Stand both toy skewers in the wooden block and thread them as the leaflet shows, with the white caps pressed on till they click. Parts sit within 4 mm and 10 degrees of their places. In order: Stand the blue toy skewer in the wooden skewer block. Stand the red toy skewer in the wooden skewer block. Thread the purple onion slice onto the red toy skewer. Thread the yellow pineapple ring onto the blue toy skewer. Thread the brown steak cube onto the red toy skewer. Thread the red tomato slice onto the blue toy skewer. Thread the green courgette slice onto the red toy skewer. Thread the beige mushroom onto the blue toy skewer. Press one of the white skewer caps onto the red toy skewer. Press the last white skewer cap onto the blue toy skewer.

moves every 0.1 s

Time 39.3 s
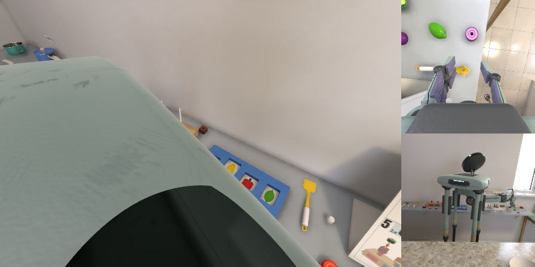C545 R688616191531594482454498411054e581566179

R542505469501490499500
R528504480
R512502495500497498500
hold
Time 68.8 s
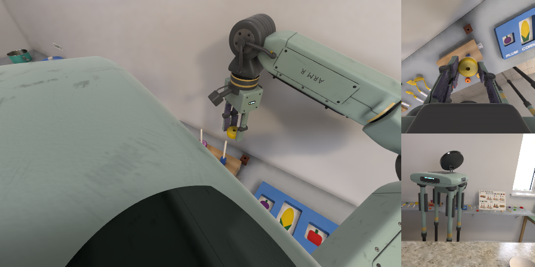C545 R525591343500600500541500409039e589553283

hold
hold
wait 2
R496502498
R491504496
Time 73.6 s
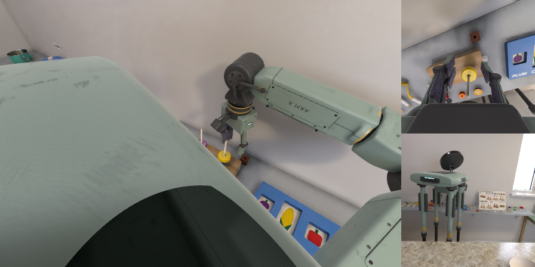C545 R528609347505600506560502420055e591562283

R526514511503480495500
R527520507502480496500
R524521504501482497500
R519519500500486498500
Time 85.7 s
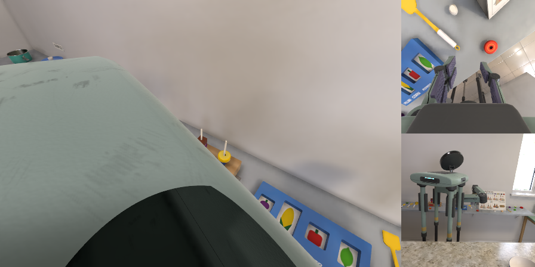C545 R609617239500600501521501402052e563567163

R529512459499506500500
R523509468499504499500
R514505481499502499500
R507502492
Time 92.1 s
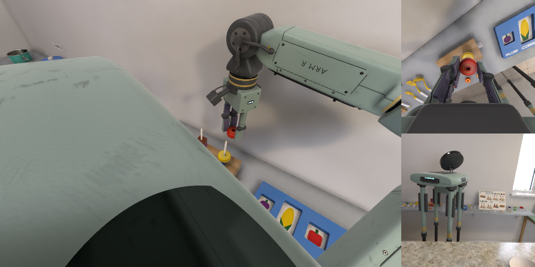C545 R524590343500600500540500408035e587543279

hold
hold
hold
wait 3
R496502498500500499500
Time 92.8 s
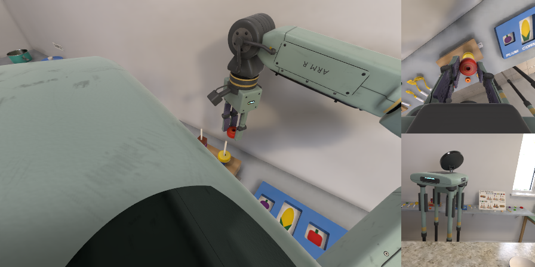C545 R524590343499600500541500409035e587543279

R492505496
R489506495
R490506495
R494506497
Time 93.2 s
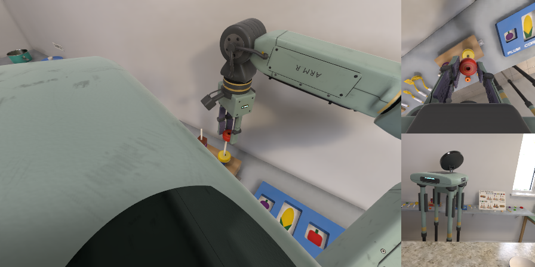C545 R521592341500600500541500409035e586543280

R497506498
R499505499
R499505500
R500505500
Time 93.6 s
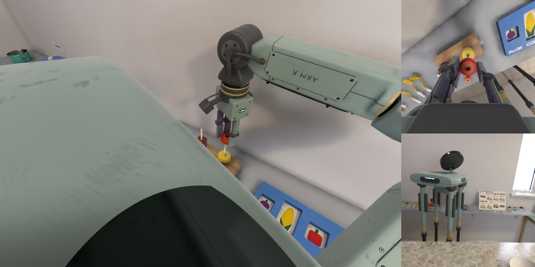C545 R520595341500600500541500409035e586544280

R500505500
R500504500
R500504500
hold
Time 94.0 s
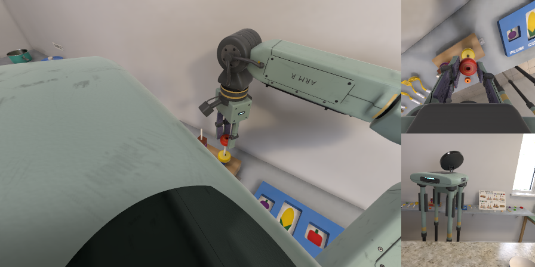C545 R520597341500600500541500409035e586544280

hold
hold
R500512500
R500524501
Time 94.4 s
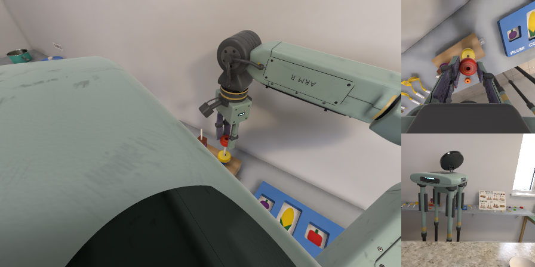C545 R520598341500600500541500409035e587545281

R500531501
R500530501
R500523499
R500515499
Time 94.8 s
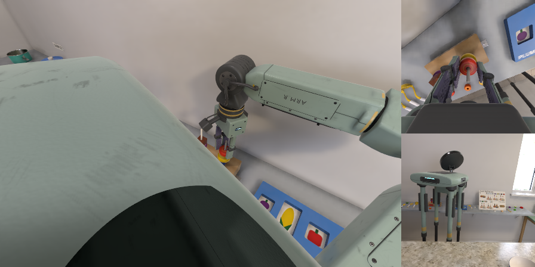C545 R520610341500600500541500409035e588550282

R500507500
hold
hold
R500501500500500500516
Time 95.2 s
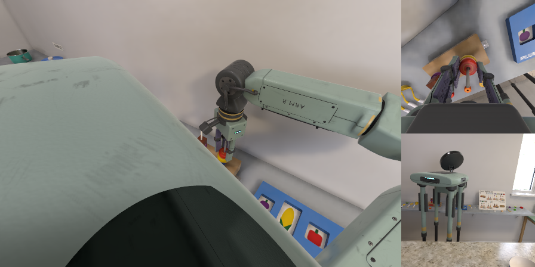C545 R520612341500600500541500409035e588551282

hold
R500500500
hold
hold
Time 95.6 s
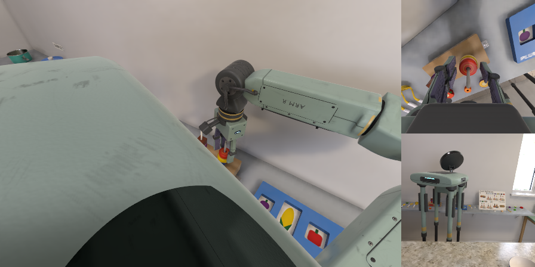C545 R520612341500600500541500409052e588551282

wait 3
R500498500
R500490500
R499482500
R495482498501498500500
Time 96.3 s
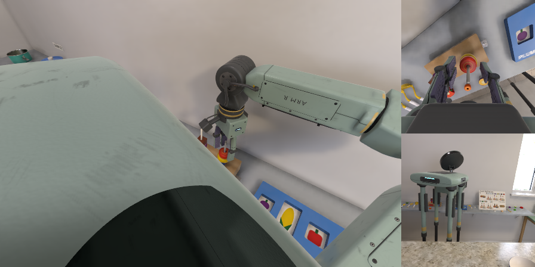C545 R520608341500600500541500409052e588549282

R489487495501495501500
R477491491503489501500
R467492490504484501500
R460493491505481501500
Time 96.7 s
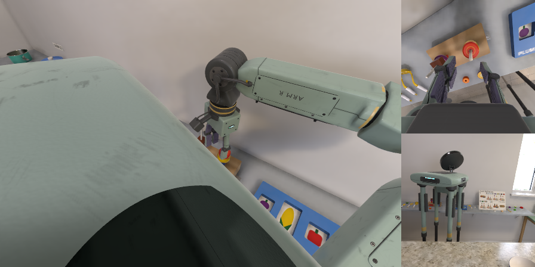C545 R511603338499600504553504415052e586547284

R460495496505481501500
R460497502505481501500e485512529
R459498508506480501500e481518534
R460500517506481501500e477514533
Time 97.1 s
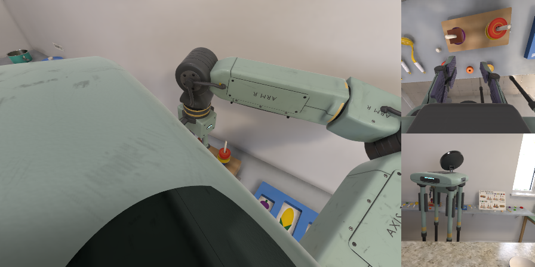C545 R495602338496599511574510433052e579551295

R462500524506481500500e473506530
R462501532506481500500
R463503538506480499500
R465505544506481499500
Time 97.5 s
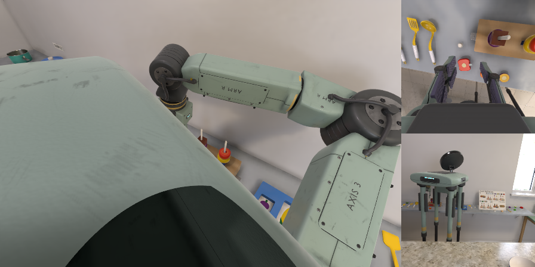C545 R479603350493598517589514457052e567553307

R465506548507481499500
R466507549507482499500
R467508550507483498500
R468509550506483498500
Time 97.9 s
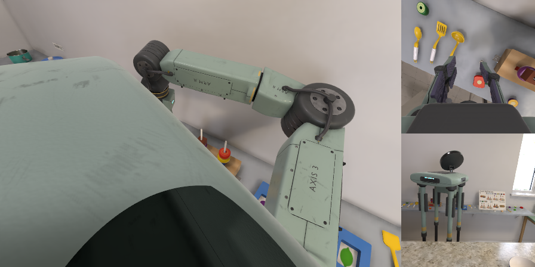C545 R465605370490597522597514482052e552557317

R469510550506483498500
R469511549507483498500
R468512549507483497500
R468514547507483497500
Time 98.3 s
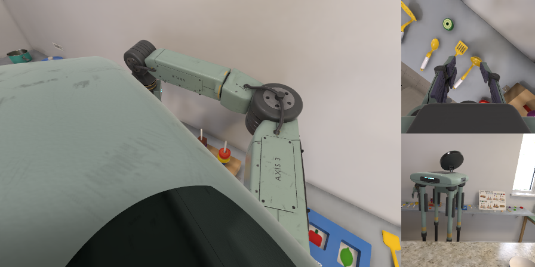C545 R452610389488596527599510507052e535561325

R468515547507483496500
R468516547507483496500
R467516546506483496500
R473513538506486497500
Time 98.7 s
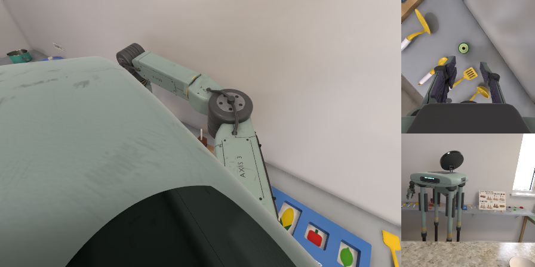C545 R439616408486594530595503532052e513567328

R481509526505490498500
R491505515
hold
hold
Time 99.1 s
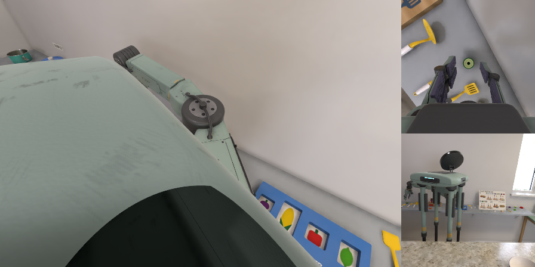C545 R433619415485593532591500541052e502570327

R502499501501500500500
hold
hold
hold
hold
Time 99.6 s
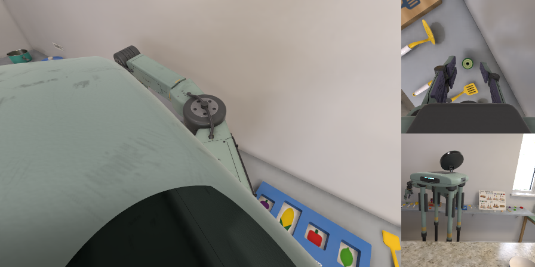C545 R434619415485593533591500541052e503569328

R499513500500500500496
R498525500
R499531500
R500526500
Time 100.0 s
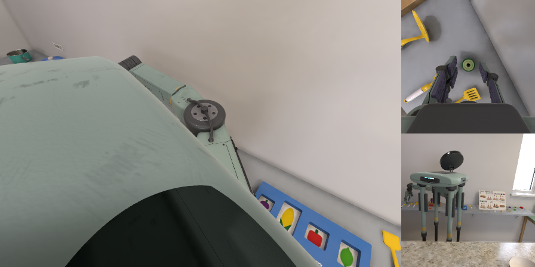C545 R433628415486593533591500541048e503573328

R500521500
R500515500
R500508500
hold
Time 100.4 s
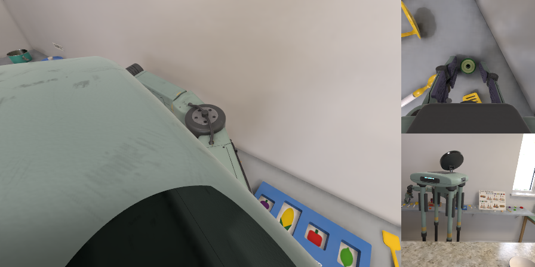C545 R433633415485593533591500541048e503576328

hold
R499500500500500500460
R499500500500500500460
R500500500500500500460
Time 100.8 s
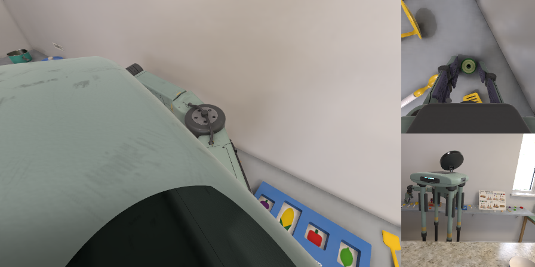C545 R433633415485593533591500541038e503576328

R501500500500500500460
R501500500500500500465
hold
hold
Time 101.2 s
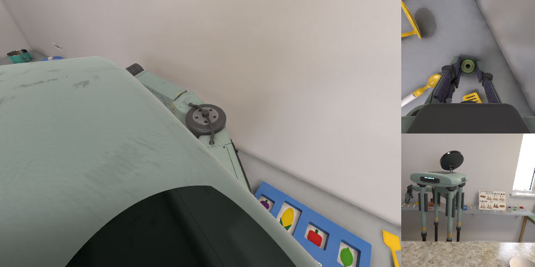C545 R433633415485593533591500541032e504576328

hold
R499498500
R499488500
R500476500
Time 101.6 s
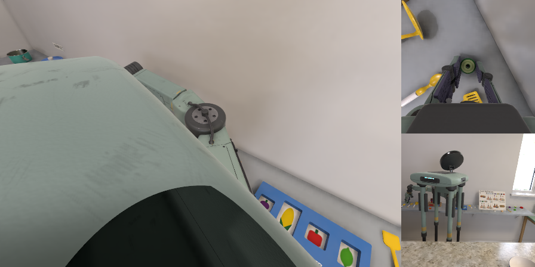C545 R433630415485593533591500541032e503576328

R501472500
R503475498
R510477491
R520475482
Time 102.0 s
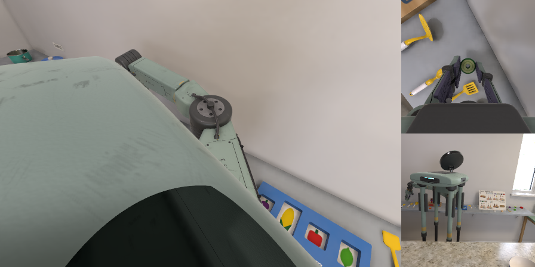C545 R436620413486593534591500540032e506570328

R530470474
R535468469
R536468466
R536468465e548483489
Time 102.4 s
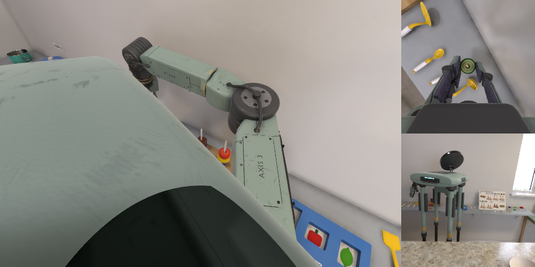C545 R449607400485593534591500541032e528562326

R537467464
R537467464
R536469465
R538471463
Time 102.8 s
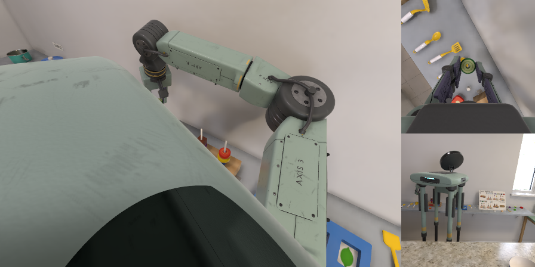C545 R464594386485593534591500541032e547554319

R540475462
R542479461
R543487462
R546494462
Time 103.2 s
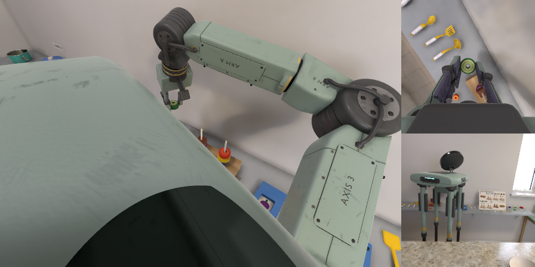C545 R481586370485593534591500541032e565550308

R548501464
R547506466e542512465
R538508473e533513471
R528507480e523511478
